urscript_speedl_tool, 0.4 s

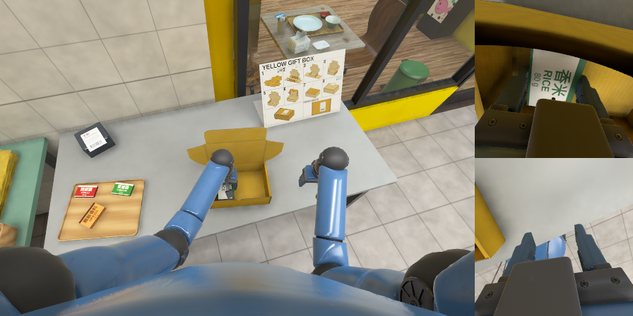R 274 776 356, 0 99 14, 100 0 -1, 60. L -50 875 382, 0 100 0, 100 0 8, 69. Base. Camera 1683, 0 86 51, 100 0 0

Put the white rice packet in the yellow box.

speedl(in_tool([0.000, 0.000, 0.000, 0.00, 0.00, 0.00]), a=5) # right
rq_move(93) # right
speedl(in_tool([0.000, 0.000, 0.025, 0.00, -0.01, 0.00]), a=5) # left
rq_move(30) # left
set_base([0.000, 0.000, 0.000])
